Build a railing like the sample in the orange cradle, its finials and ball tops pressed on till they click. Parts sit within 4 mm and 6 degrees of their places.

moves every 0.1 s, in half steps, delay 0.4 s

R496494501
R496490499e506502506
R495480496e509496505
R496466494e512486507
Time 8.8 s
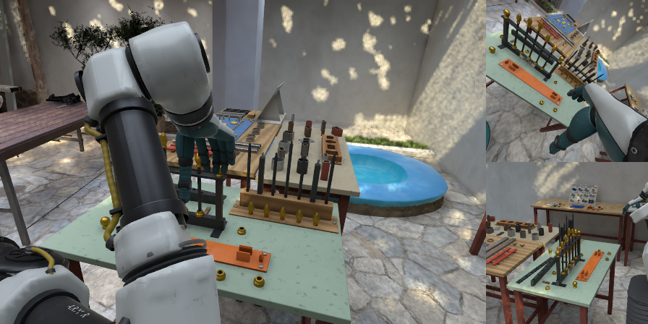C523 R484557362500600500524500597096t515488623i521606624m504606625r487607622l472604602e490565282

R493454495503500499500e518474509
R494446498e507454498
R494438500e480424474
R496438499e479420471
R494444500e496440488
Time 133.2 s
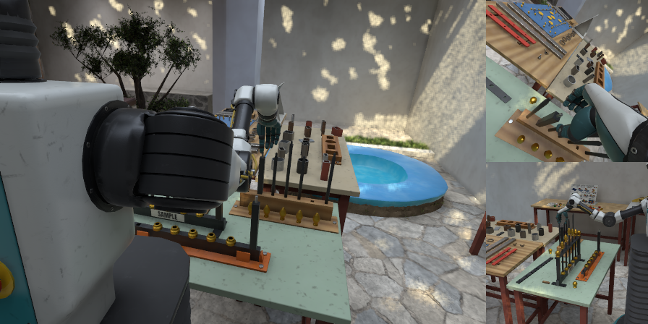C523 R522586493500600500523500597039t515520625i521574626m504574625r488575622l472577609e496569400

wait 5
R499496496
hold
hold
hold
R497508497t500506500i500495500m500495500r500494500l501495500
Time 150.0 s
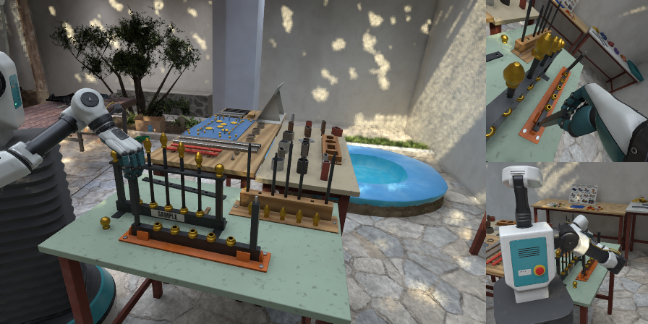C523 R422593443499600500597501475015t516532625i522561626m504562625r488555622l472558609e347581397

R499508504
R499506504
R499506502
R499506502
R499508502500502500500
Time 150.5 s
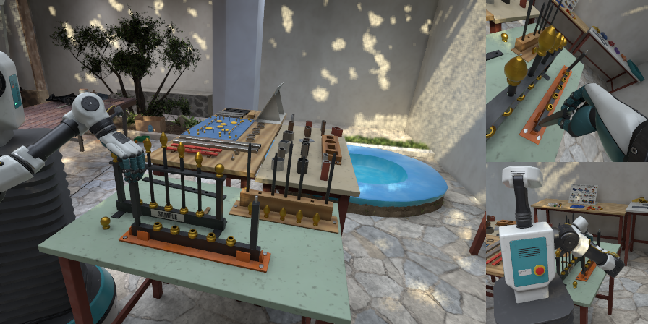C523 R422595443499600500597501475015t516532625i522561626m504562625r488555622l472558609e346585400

R499508504
R501506504
R501506504t502522492i498485494m501493497
R499506504
R497508503
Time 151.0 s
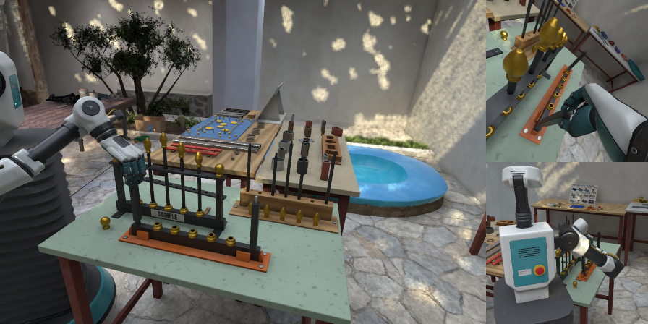C523 R422598443499600500597501475015t516532625i522561626m504562625r488555622l472558609e344586401

R499506504
R499506502
R499506502
R499506502
hold
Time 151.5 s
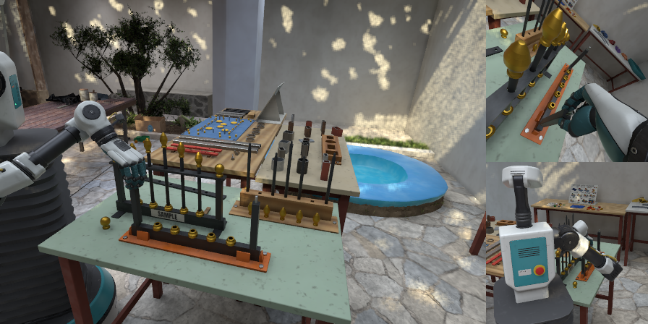C523 R422601443499600500597501475015t515532625i520561625m505562625r488555622l472558609e343589402

hold
Rt502517494i500489496m500495498
Rt501506499i500496499m500498500
Rt500499500i500501500m500501500r500501500l500501500
R499496504t500497500i500503500m500503500r500504500l500504500
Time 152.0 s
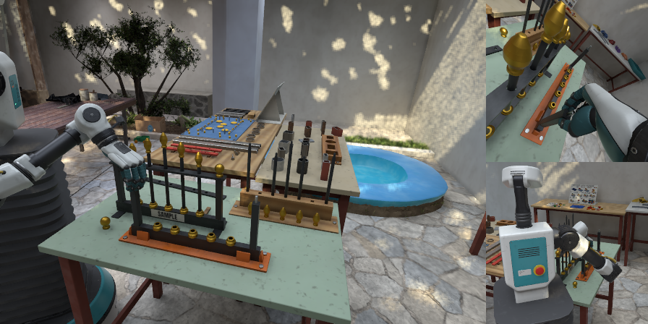C523 R422602443499600500597501475015t515532625i520562625m505562625r488555622l472558609e342590403

R499484504t500495500i500505500m500505500r500506500l500506500
R499468504t500487499i500513499m500512499r500518500l500512500
R499454502t500490500i500510500m500509500
R499448502i501507500l501510500
R499450504t500499500i501501500l500508500
R499458504l500505500
R499474504m499500500
hold
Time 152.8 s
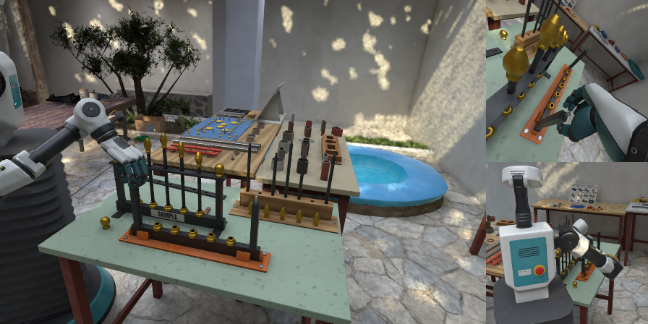C523 R422598443499600500597501475037t515521624i520573625m505572625r488570622l472569610e345587401

hold
hold
hold
hold
Rt500497501i500505502m500496498r500499499
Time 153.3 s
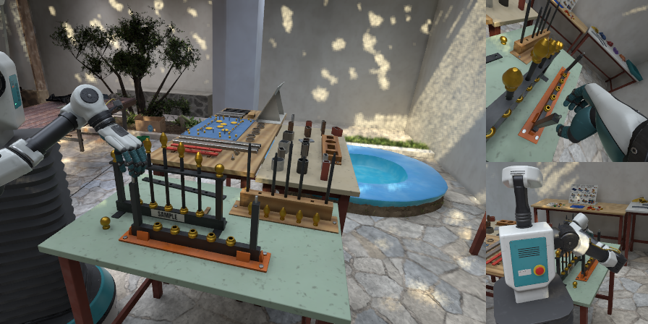C523 R422590443499600500597501475039t515519624i521574625m504574625r488574622l473576610e348580397

Rt500487502i498515502m501483488r500487494l501494499
Rt500477500i496522500m502471468r501470476l504477490
Rt500473498i494524497m502476458r502468457l507463469
Rt500480497i496518497m502487463r501480453l505470455
Rm501498484r500495470l502487461
Rm500499494r500500487l500499480
Rm500500497r500501496l500502495
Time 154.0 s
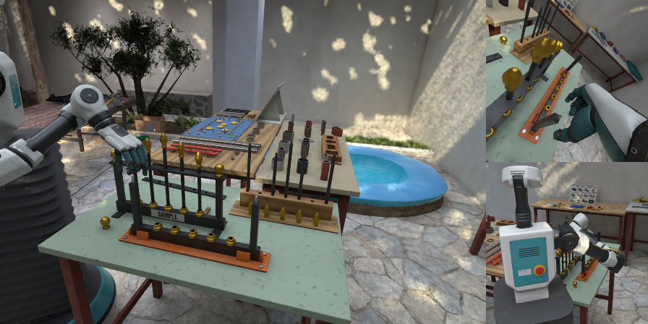C523 R422590443499600500597501475052t515503626i518592627m505550604r490552607l475560605e348580397

Rr501500498l501500498
hold
R502494505t500505501i499490502
R518486509500496500500t500511501i499483499
R535474515500492500500t500513501i500484497
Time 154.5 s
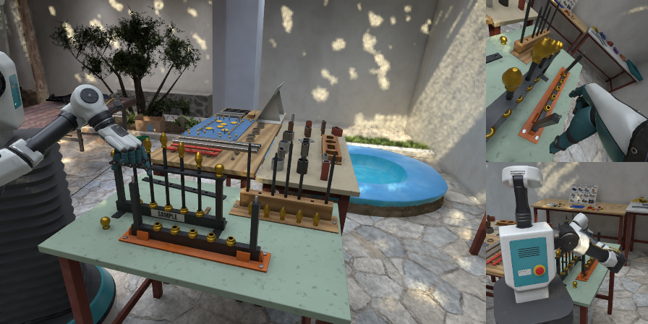C523 R422590443499600500597501475071t515488623i515606624m506543576r489540567l478539561e348580397

R557460525500486500500t500512498i500488490
R573448533500480500500t500511493i501488484
R583440541498476499500t500512485i501489487
R583438547498476499500t501511485i501497493
R582436555498474499500t501510489i501497498
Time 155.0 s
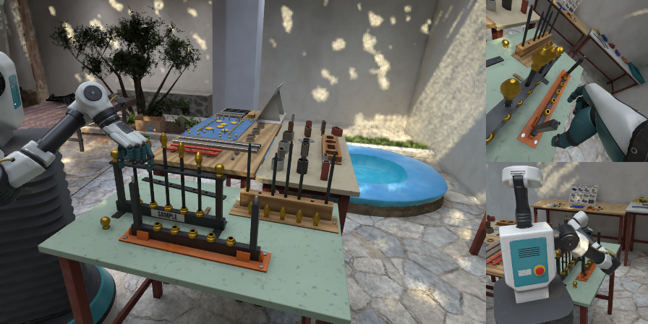C523 R426587444499600501598501478051t515500624i515588622m506543575r490540567l479539560e352585405

R578436560497472497500t500505495
R571438568497468497500t500503498
R564442576497468497500r500500499
R553448587497466497500t500504499i500497499m500500498r500500498l500501499
R544454597497464497500t501501500i500499500m500500499r500500499l500501500
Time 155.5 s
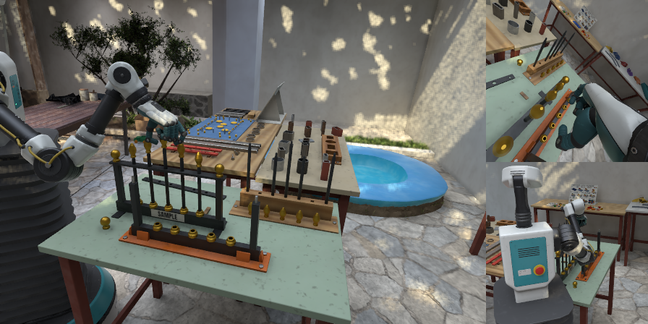C523 R447573455498600500600502499028t516517608i516576608m506543575r490540567l479539560e373585438

R523462606499462497500
R507470611499462497500t500499500i500501500m500500501r500500501l500500501
R485486612497462497500i500501500
R470498611497462497500
R457510606499462497500
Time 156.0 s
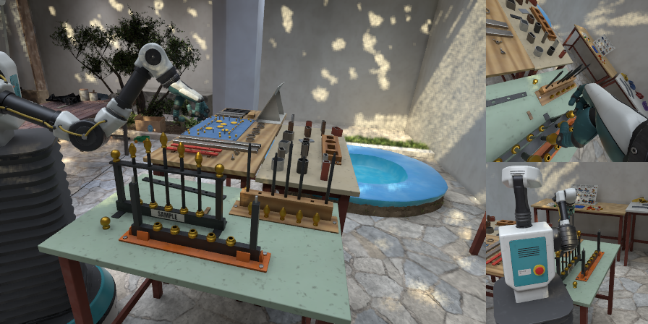C523 R462560476499600497596501529023t516520606i517573607m506543573r490540565l479539559e384569463

R448522602499462497500
R442536594499462497500
R441550587499462497500
R443566575499464497500
R449580564500464500500
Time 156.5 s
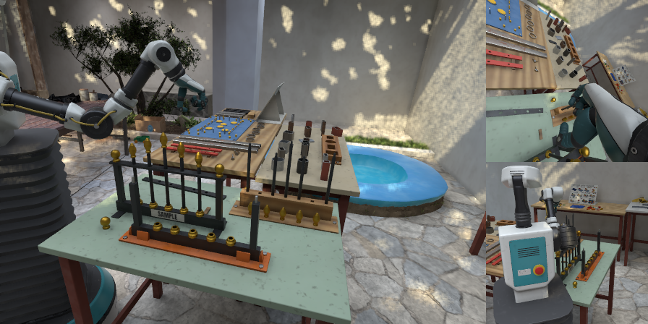C523 R457559504502600495581501559024t516520606i517574607m506543574r490540566l479539560e383565480

R459592549500468500500
R469600538500472500500
R477608528501478498500
R484610522501482498500
R488612515500484500500
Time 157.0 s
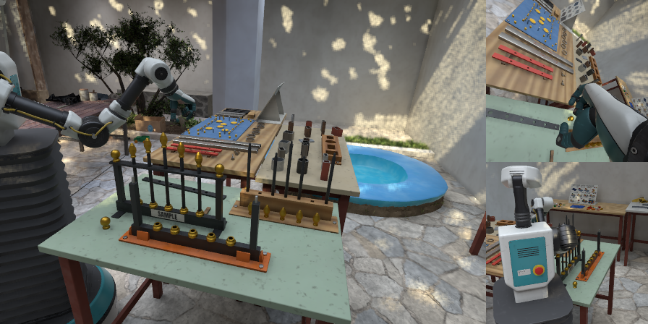C523 R444576523506600496558500582024t516520606i517574607m506543574r490540566l479539560e372576491

R492614510500488500500
R495612507501490498500
R496614505501492498500
R497612503
R497610501500496500500
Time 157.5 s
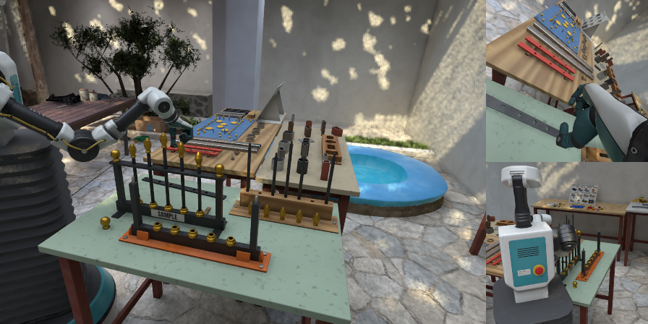C523 R440604529507600496543500590024t516520606i517574607m506543574r490540566l479539560e361589490

R497596501
R497580501
R497558501
R497538501
R497518501
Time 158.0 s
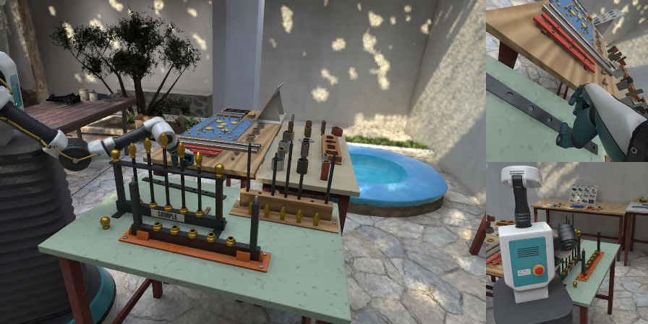C523 R440633530507600497537500593024t516520606i517574607m506543574r490540566l479539560e356596486

R497508501
hold
hold
hold
hold
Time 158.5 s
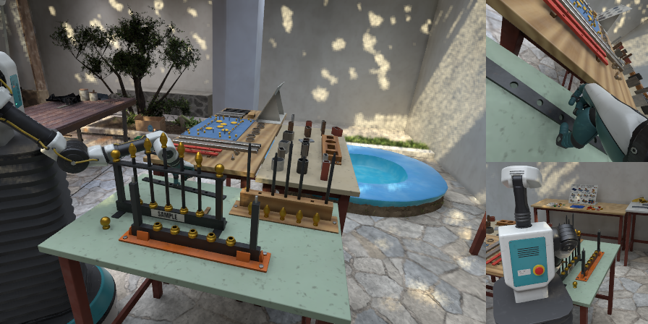C523 R440645530507600497537500593024t516520606i517574607m506543574r490540566l479539560e354598484

hold
R498500499501500498500
R498504499
R498508499501500498500
R498508499
R497510497503500499500
R497508497
R496508499
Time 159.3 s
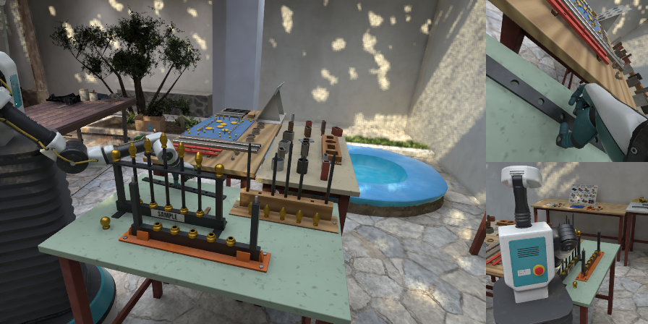C523 R440646530508600497537499593024t516520606i517574607m506543574r490540566l479539560e354598484

R497508501
R497510501
R499508502
R497508501
R498506499
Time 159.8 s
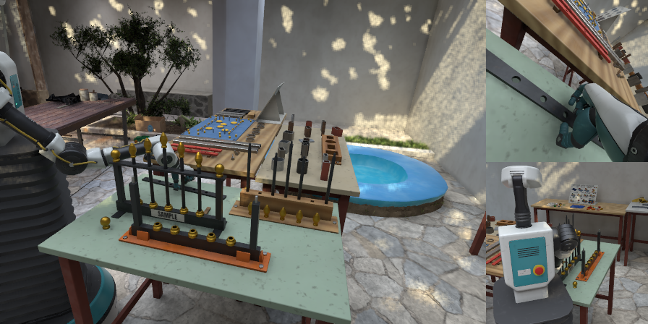C523 R440649529509600499537498593024t516520606i517574607m506543574r490540566l479539560e354599483

R496504499
R497496501
hold
hold
hold
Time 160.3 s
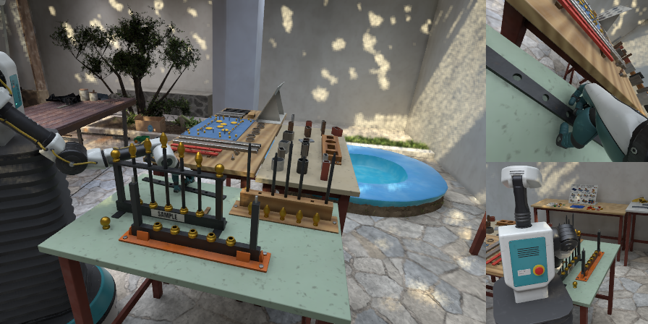C523 R440651530509600499537498593024t516520606i517574607m506543574r490540566l479539560e354598483

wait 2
R496500499501498498500t501501500i500498500
R494502498t501504500i500495500
hold
R496502499i501495500
Rt501503500i501495500
hold
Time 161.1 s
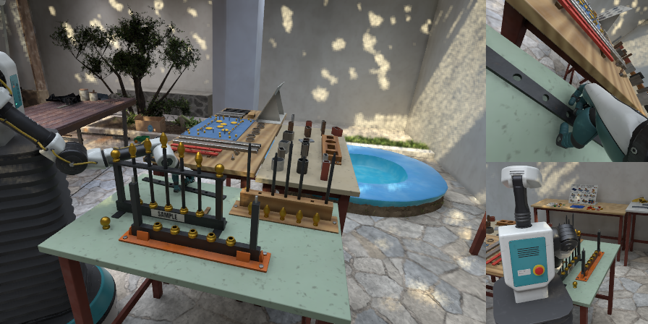C523 R440651530509600499537498593024t516520606i517574607m506543574r490540566l479539560e354599483

Rt500503501i500496501
Rt500503501i499501501
hold
Rt500502499i500496499l500500499
Rt501510496i502487495m500500497r500500497l500500498
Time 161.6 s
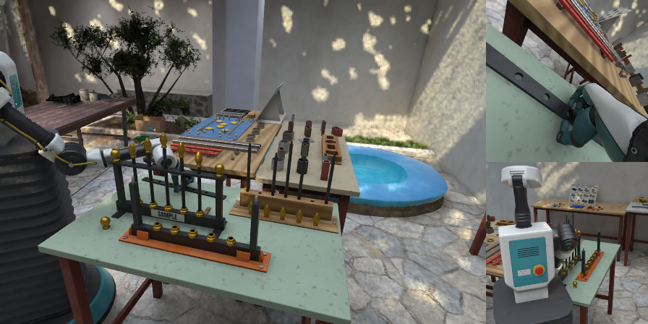C523 R440651529510600499536497593016t517524606i518567607m506543574r490540566l479539560e354599482

Rt502518492i504480489l501500497
Rt502520491i504480488m500500497r500500497
Rt502522490i504479488m500500497r500500497l501501497
Rm500500497r500500497
Rm500500497r500500497l500500498
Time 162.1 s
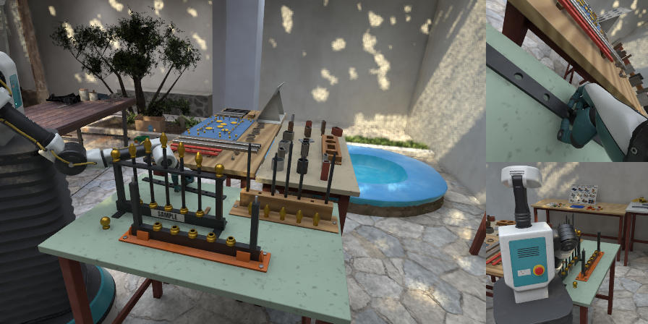C523 R440651529510600499536497593013t517527606i517566607m506543573r490540565l478539559e354599482

R496500501i503478488m500500497r500500497l500500498
R496496501
R496492501t502521490m500500497r500501497l500501498
R498486499
R498480499498500499500i505478487m500500497l500501498
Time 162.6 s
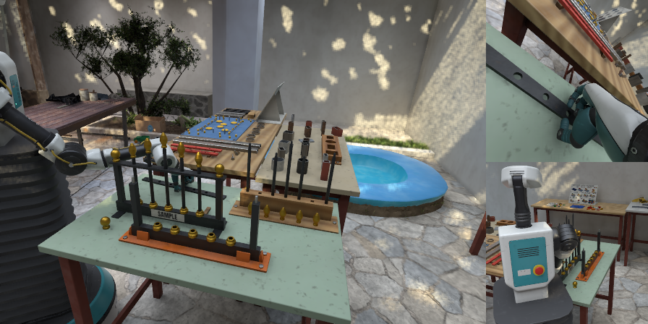C523 R440651529510600499537497593012t518527606i519566608m506543568r490540560l479540555e354599482

R497470501i505478486m500501498r499501499
R499462504
R497460503
R499458502t501522488m500501499r500501499l500501499
R497460501
